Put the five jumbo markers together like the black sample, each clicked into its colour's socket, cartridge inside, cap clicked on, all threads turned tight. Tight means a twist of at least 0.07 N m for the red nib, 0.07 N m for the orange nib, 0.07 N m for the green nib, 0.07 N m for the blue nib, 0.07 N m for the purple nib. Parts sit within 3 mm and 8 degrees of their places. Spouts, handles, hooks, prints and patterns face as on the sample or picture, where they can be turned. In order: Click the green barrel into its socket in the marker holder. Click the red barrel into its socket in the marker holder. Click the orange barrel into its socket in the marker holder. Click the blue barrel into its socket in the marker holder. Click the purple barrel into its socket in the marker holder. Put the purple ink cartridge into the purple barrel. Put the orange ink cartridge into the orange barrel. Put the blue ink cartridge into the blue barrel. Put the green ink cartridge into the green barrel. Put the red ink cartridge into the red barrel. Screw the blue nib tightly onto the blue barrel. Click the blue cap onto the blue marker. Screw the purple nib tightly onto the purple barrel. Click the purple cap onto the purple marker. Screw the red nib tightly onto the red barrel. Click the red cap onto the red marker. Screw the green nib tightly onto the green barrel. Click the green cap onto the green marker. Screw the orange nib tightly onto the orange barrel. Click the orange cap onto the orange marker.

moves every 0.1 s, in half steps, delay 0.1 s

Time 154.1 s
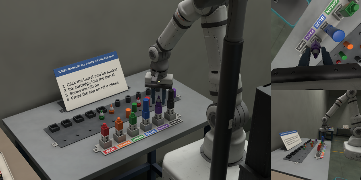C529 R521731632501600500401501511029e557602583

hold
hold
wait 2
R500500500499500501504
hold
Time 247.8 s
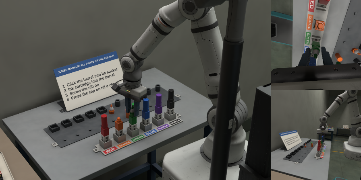C529 R494731613501600500416500555030e546603578

R501500501500458500500
R500500500
R500500500500502500500
R500500500500542500500
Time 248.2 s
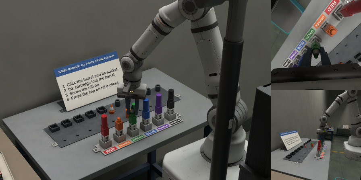C529 R494732613501600500401501517023e545603578

R500502500500590500500
R500502500500620500500
R500502500500628500500
R500502500500630500500
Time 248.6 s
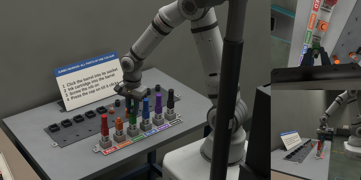C529 R494732613501600500422501562023e545603578

R500502500499630501500
R500502500500630503500
R500502500500630500500
R500502500500630500500
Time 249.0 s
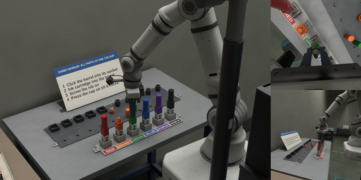C529 R494732613500600500511500599023e545603578

R500502500500630500500
R500502500500630503500
R500502500499630501500
R500502500499632501500
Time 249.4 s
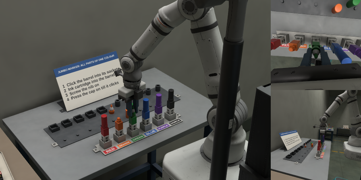C529 R494732613501600500584499554023e545603578

R497502500500632500500
R497502500501630501500
R497502500500630503500
R499502501500630503500
